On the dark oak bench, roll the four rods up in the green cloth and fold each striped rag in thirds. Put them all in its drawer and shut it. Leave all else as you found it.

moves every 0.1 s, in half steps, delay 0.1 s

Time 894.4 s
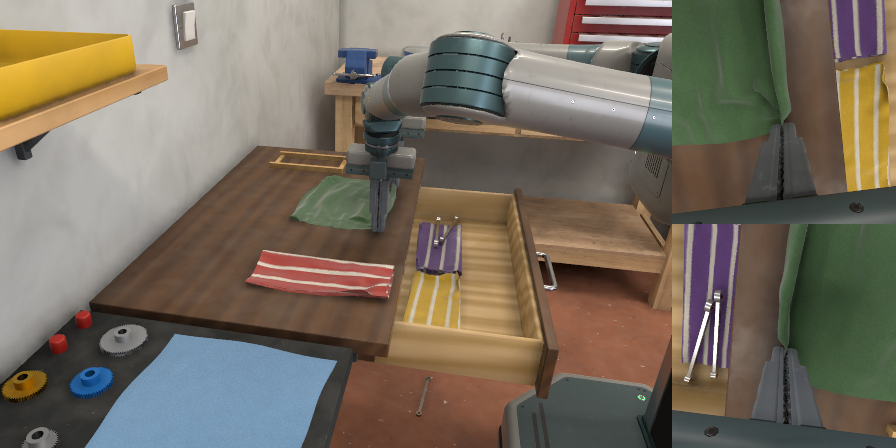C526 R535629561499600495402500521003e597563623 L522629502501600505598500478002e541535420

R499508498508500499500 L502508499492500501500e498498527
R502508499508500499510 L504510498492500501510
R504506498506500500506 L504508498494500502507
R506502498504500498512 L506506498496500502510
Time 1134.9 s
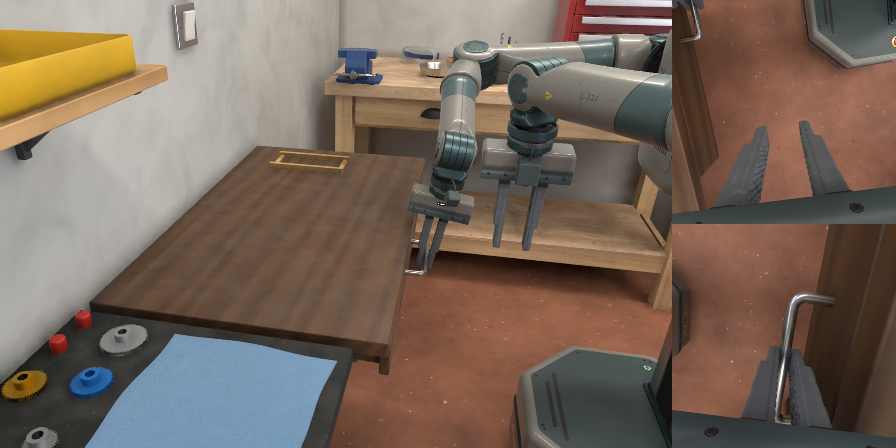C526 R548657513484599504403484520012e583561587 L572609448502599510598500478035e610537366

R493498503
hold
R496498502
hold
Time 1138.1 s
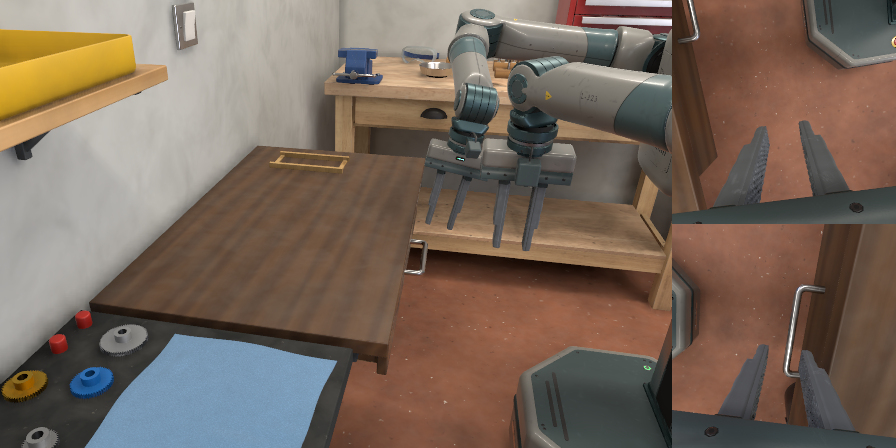C526 R557630515483598503404482520041e585542594 L572609448502599510598500478035e611538366

R554436525502500499507 L503498501500500500508
R554442531501500497500 L503496501
R557448537501500497507 L503494501500500500507
R561452546500500496500 L505492502
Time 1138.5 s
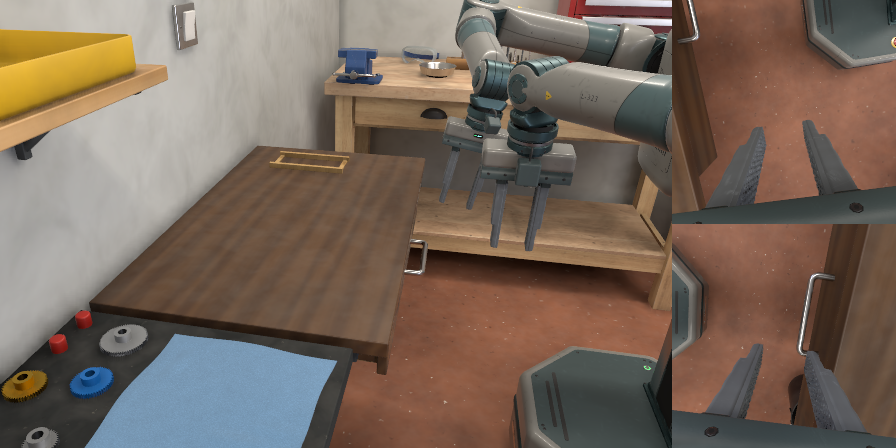C526 R566620520483598504404482520055e588535600 L572609448503599510598500478050e611538366

R567454556500500494507 L507490501500500500508
R573454565499500492500 L511486500
R577456570498500490507 L513484499500500500508
R577458576497500488500e540474581 L513482499
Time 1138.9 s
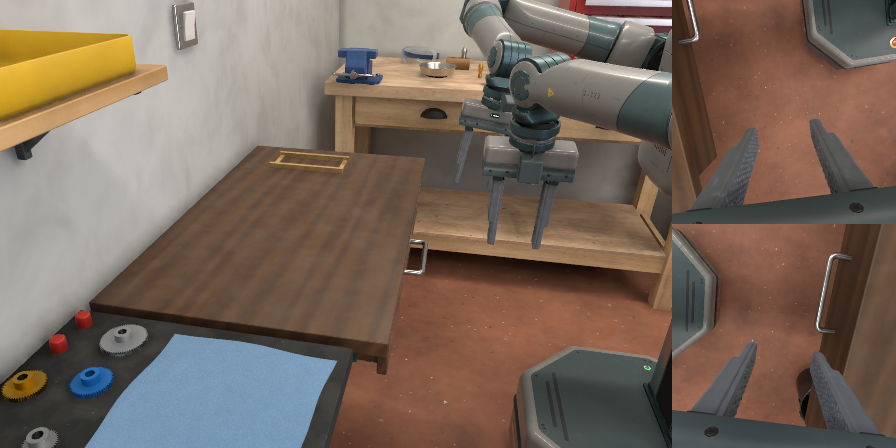C526 R575613528485599503403485520069e591531608 L573607448503599510598500478067e611537366

R579460580498500486507 L513482499500500500508e507492497
R577462580498500486500 L513480499
R576466577498500486508 L514480498498500501508
R570468573497500488500 L514480498
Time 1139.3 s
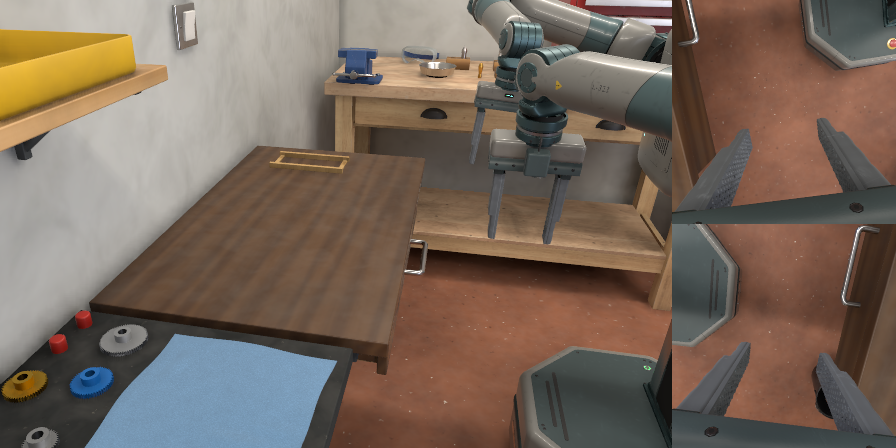C526 R589606542493600501402493520083e600526625 L575604447502599510598500478082e613537365

R563470567498500490507 L513482499500500500508
R554476557498500490500 L511484500
R545480546501500491500 L509488501
R530486531 L506492500
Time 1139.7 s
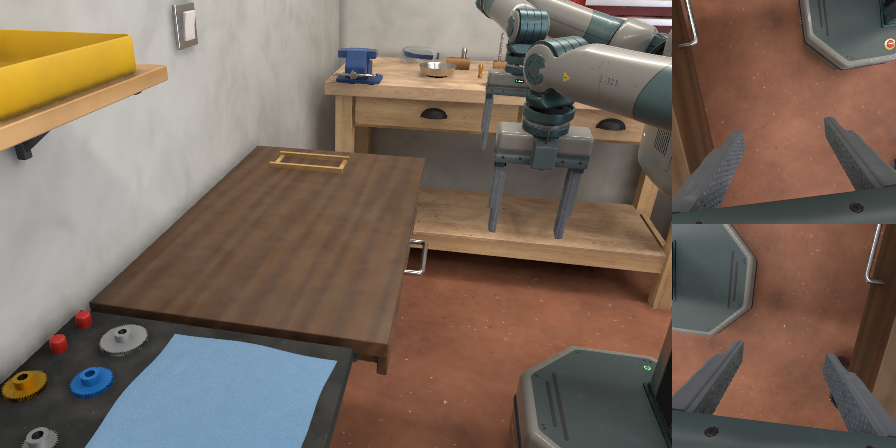C526 R599602552498600500402498520090e608525636 L576601447502599511598500478090e614536365

hold
R508496508
hold
hold
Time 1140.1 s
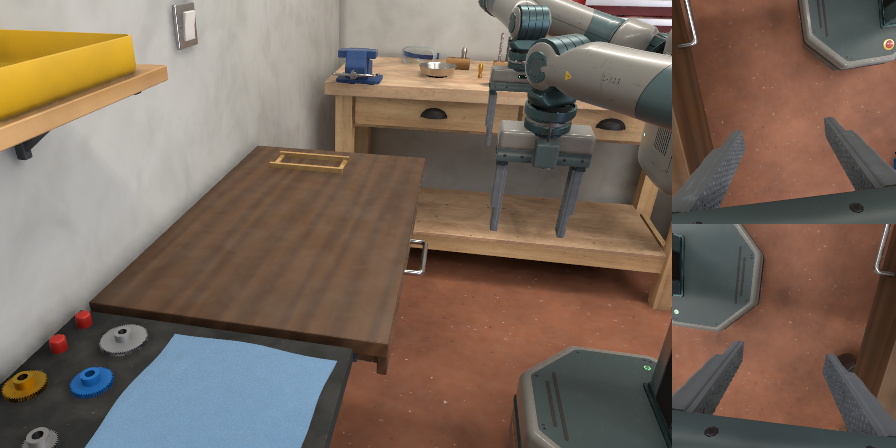C526 R600601554500600501402499520090e609525638 L577601447503599511598500478090e614536365

hold
hold
hold
L503498503
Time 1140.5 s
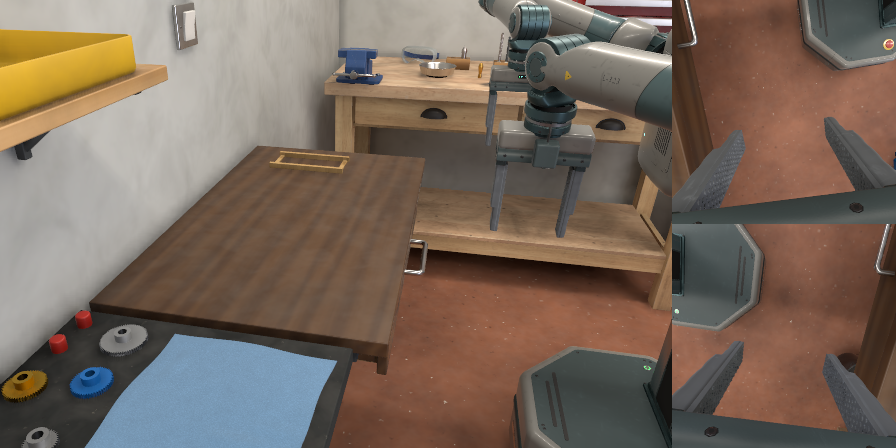C526 R601601554500600501402500520090e609525638 L577601447503599510598500478090e614536365

hold
hold
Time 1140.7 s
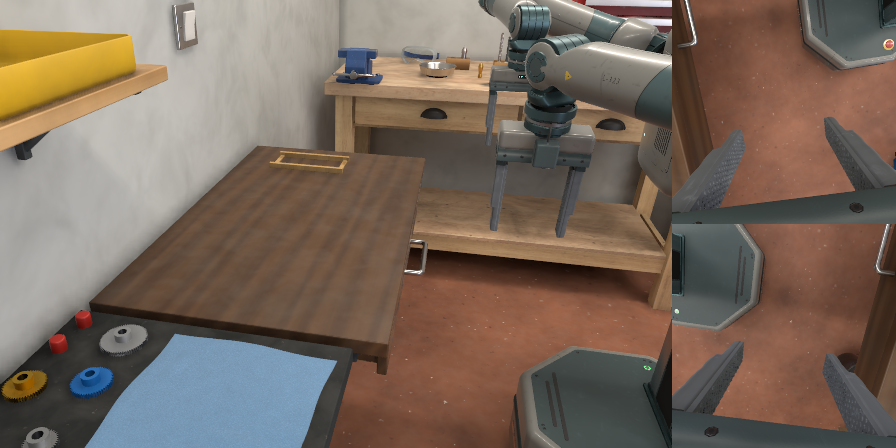C526 R601601554500600501402500520090e609525638 L577601447503599510598500478090e614536365

hold
hold
hold
hold
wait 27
done
